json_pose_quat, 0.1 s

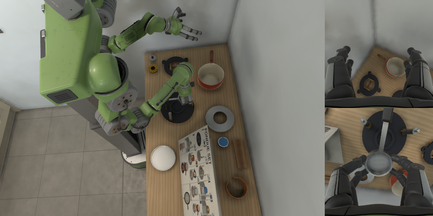R 348 -73 946, 0 0 -100, -1 100 0, 52, tips 19 -34 146, 18 34 146, -18 33 146, -18 -33 146. L 460 202 1161, 79 21 -58, 26 -97 1, 126, tips 18 74 147, 18 -74 147, -18 -74 147, -18 74 147. Base. Camera 226 -586 2040, -1 40 -91, 96 -24 -11
{"right": {"position": [0.348, -0.073, 0.946], "rotation": [0.000, 0.003, -1.000, -0.001], "gripper": 0.052, "thumb": [0.019, -0.034, 0.146], "index": [0.018, 0.034, 0.146], "middle": [-0.018, 0.033, 0.146], "ring": [-0.018, -0.033, 0.146]}, "left": {"position": [0.460, 0.202, 1.161], "rotation": [0.058, -0.880, -0.119, -0.456], "gripper": 0.126, "thumb": [0.018, 0.074, 0.147], "index": [0.018, -0.074, 0.147], "middle": [-0.018, -0.074, 0.147], "ring": [-0.018, 0.074, 0.147]}, "base": [0.000, 0.000, 0.000]}

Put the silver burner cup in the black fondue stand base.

{"right": {"position": [0.347, -0.075, 0.947], "rotation": [-0.001, 0.003, -1.000, -0.002], "gripper": 0.037, "thumb": [0.019, -0.010, 0.139], "index": [0.019, -0.003, 0.133], "middle": [-0.017, -0.002, 0.134], "ring": [-0.017, 0.002, 0.135]}, "left": {"position": [0.458, 0.201, 1.162], "rotation": [0.060, -0.879, -0.118, -0.457]}, "base": [0.016, 0.013, 0.000]}
